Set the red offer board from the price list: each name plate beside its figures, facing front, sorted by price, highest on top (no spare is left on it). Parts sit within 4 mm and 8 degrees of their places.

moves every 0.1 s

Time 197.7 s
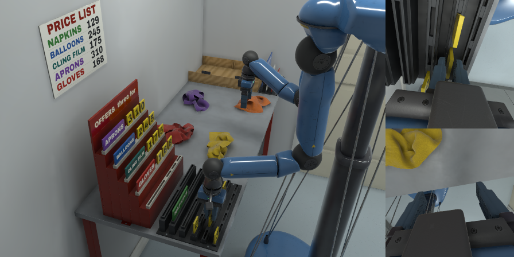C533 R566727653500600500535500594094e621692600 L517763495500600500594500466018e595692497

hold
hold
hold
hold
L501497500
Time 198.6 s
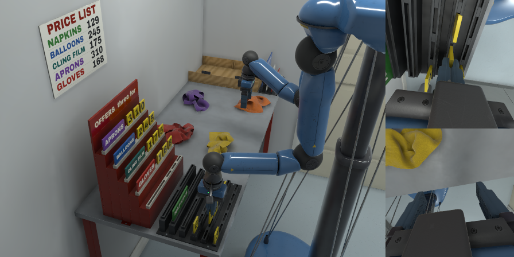C533 R566727653500600500535500594094e621692600 L516754496500600500594500466005e596691497

L496452510
L493452517500500500500
L489455525501501501500
L486461533501501503500
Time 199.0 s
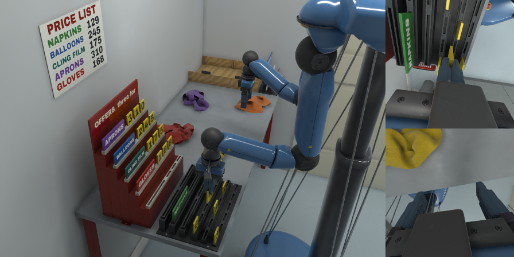C533 R566727653500600500535500594094e621692600 L514736501499600499594501466005e592692496

L484470540502500504500
L482479545503500505500
L480487548
L479493548
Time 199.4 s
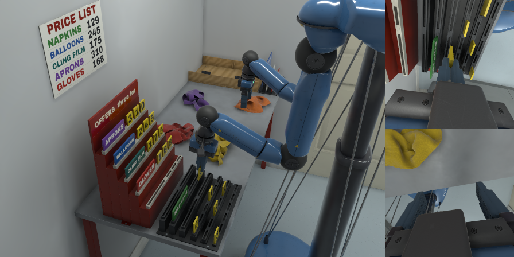C533 R566727653500600500535500594094e621692600 L506724522493600502594508465005e582692498

L478499548500500499500
L477505548499500497500
L477508547499500495500
L478511546499500495500
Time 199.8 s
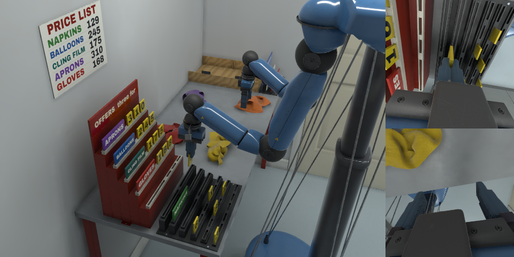C533 R566727653500600500535500594094e621692600 L497725540496600500594504465005e565689507

L479515545
L481518543
L482520540
L485520533
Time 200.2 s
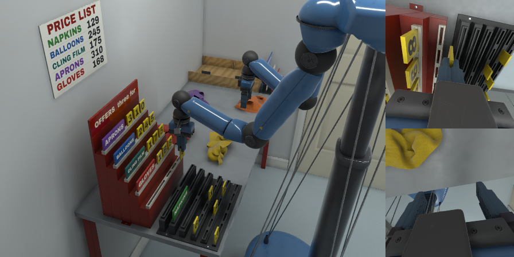C533 R566727653500600500535500594094e621692600 L487733562500600499594500465005e553683519

L490516522
L495510512
L498505504
hold
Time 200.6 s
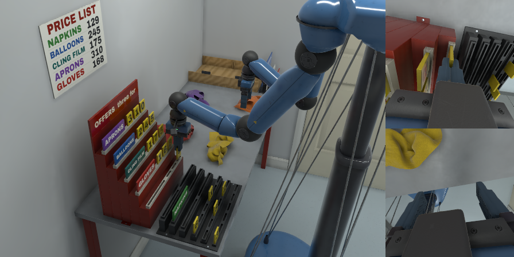C533 R566727653500600500535500594094e621692600 L484738569500600500594500465005e550680523

hold
hold
L500500499
L500500498
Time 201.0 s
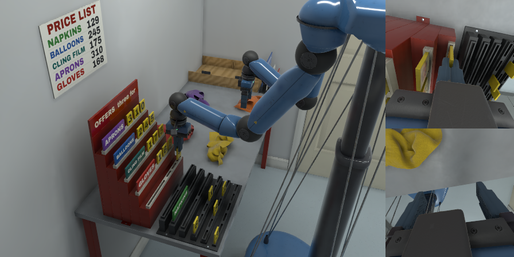C533 R566727653500600500535500594094e621692600 L484738569499600500594501465005e550681522

L500502498
L500504499
L500505499
L500504499
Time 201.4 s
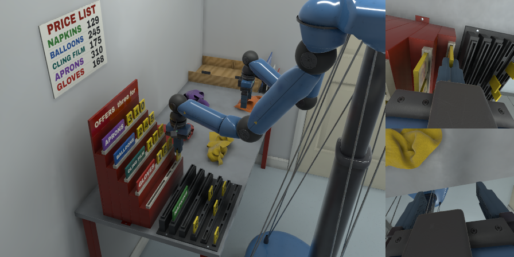C533 R566727653500600500535500594094e621692600 L484740568499600500594501465005e550681522

L500505500
L500506500
L500505500
L500504499
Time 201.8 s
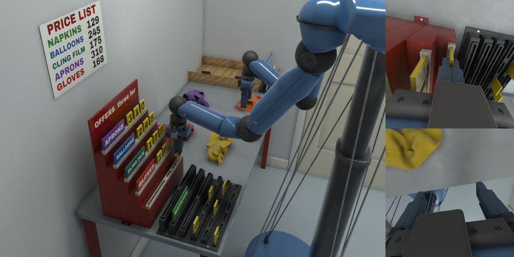C533 R566727653500600500535500594094e621692600 L484742568499600500594501465005e550681522

L500503499
hold
hold
L500499500499500500513
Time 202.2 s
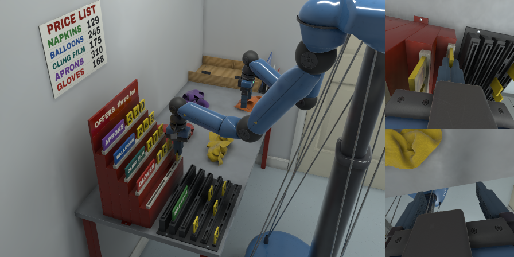C533 R566727653500600500535500594094e621692600 L484743568499600500594501465005e550681522

hold
hold
L500500499
hold
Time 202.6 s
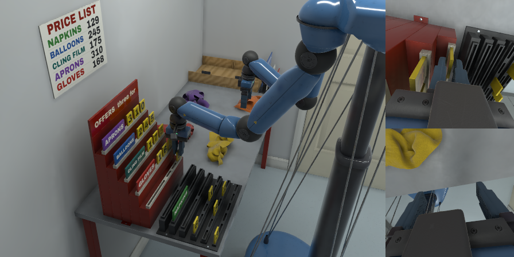C533 R566727653500600500535500594094e621692600 L484743568500600499594500465018e550681522

hold
hold
L501495500
L501489500
L501477500
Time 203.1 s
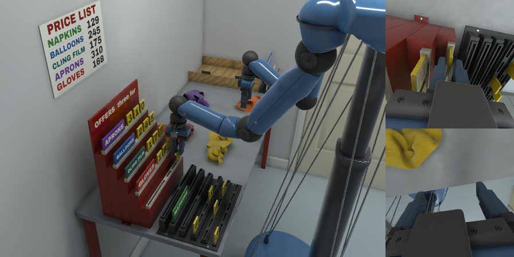C533 R566727653500600500535500594094e621692600 L484741568499600499594500465018e550681522

L503464499
L509462494
L518470488
L528485482
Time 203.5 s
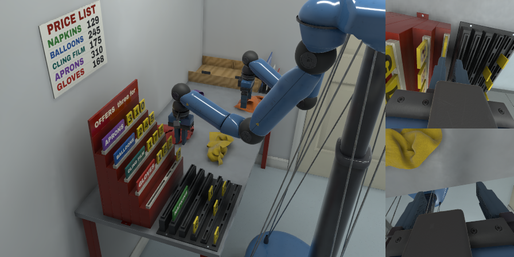C533 R566727653500600500535500594094e621692600 L488726565499600500594501465018e553683520

L537502477
L540515474500500499500
L540523474
L538529475
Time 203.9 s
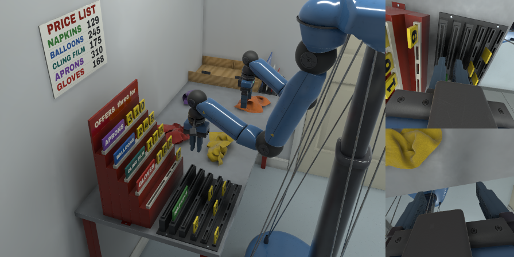C533 R566727653500600500535500594094e621692600 L505730555500600500594500465018e568689509

L536532477
L535532478
L535533478500499500500
L533532479
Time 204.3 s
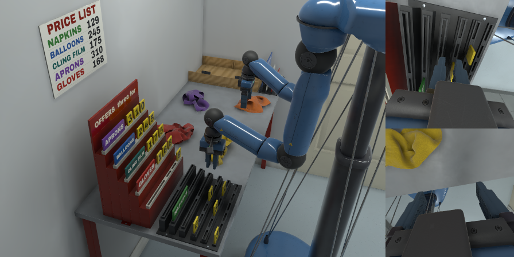C533 R566727653500600500535500594094e621692600 L521745545500600500594500466018e585692497

L530531480
L524524484
L516516489
L508508495
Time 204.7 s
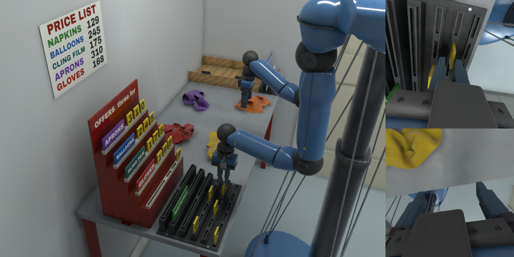C533 R566726653500600500535500594094e621692600 L531755538500600500594500466018e595691490

hold
L500501500
hold
hold
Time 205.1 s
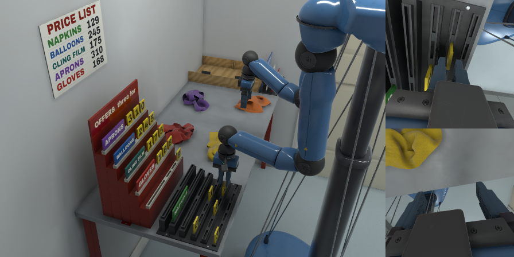C533 R566727653500600500535500594094e621692600 L532757537500600500594500466018e596691489

L500506500
L500517501
L500518501
L500510500
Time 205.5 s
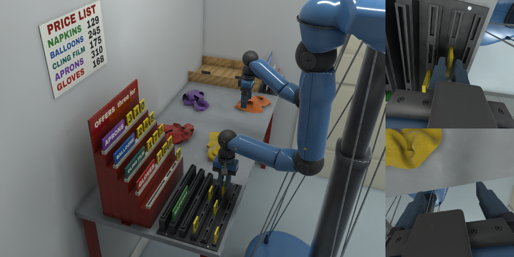C533 R566727653500600500535500594094e621692600 L532761538500600500594500466018e595691490

L500503500
hold
L500500500500500500482
hold
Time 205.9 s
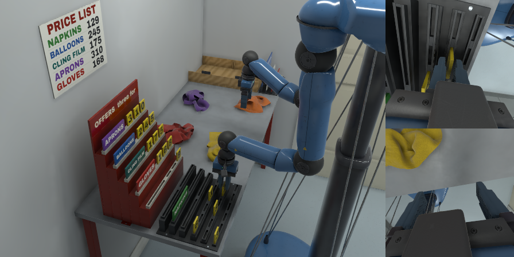C533 R566727653500600500535500594094e621692600 L532763538500600500594500466018e595691490

hold
hold
hold
L500495500
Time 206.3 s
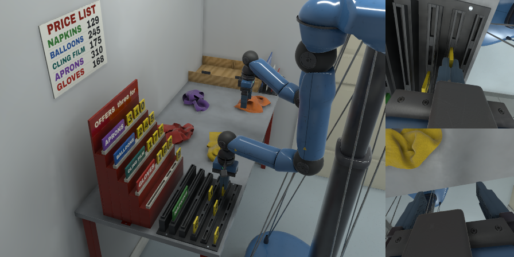C533 R566727653500600500535500594094e621692600 L532763538500600500594500466005e595691490

L500488500
L497477501
L491465503
L481458506
